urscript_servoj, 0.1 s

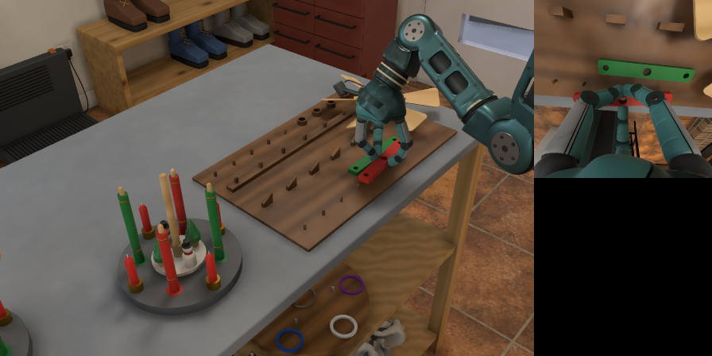R joints 2 3 112 41 -105 112, 396 59 49, 0 -1 -100, -16 -99 0, 13, tips 0 -6 153, 6 3 153, -28 16 152. Torso joints 724. Base. Camera -298 685 690, 70 -38 -60, -51 -86 -5
servoj([0.0297, 0.0536, 1.9610, 0.7134, -1.8274, 1.9535])
rq_move(232)
set_thumb([0.000, -0.006, 0.153])
set_index([0.006, 0.003, 0.153])
set_middle([-0.028, 0.016, 0.152])
set_torso([0.724])
set_base([0.000, 0.000, 0.0000])

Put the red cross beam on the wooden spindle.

servoj([-0.1232, 0.1025, 1.9920, 0.7205, -1.8696, 2.0297])
rq_move(238)
set_thumb([0.000, 0.010, 0.144])
set_index([-0.014, -0.008, 0.139])
set_middle([-0.012, 0.007, 0.145])
set_base([0.000, 0.000, 0.0004])
